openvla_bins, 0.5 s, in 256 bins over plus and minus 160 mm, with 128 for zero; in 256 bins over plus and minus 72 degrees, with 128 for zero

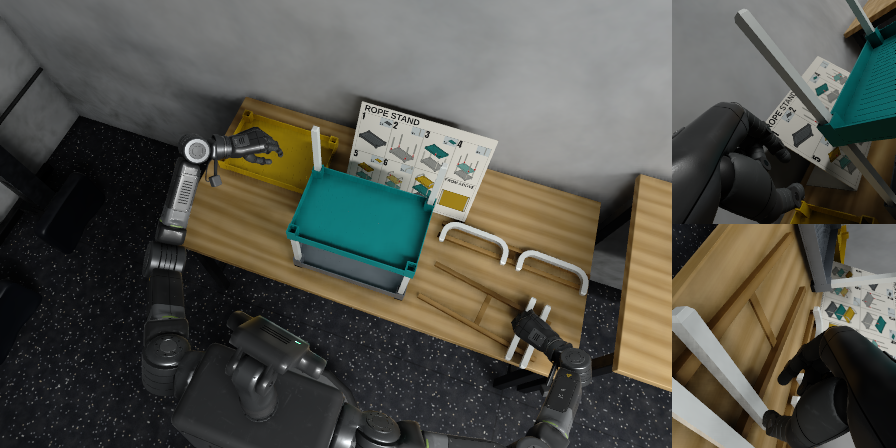R 547 285 1368, 31 -14 94, -86 -47 22, 16, tips 15 25 124, 15 68 125, 6 43 74, -10 40 66, -21 39 60. L -173 -184 1324, 48 20 85, -82 44 36, 12, tips 15 -28 124, 15 -66 125, 6 -44 74, -10 -40 66, -22 -39 60. Base. Camera 1437, 0 -41 -91

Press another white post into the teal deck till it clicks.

127 141 157 128 128 128 26 128 131 128 128 124 128 128 128 128 128 128 128 128 128 128 128 128 128 128 128 128 31 128 128 128 128 128 128 128 128 128 128 128 128 128 128 128 128 128 128
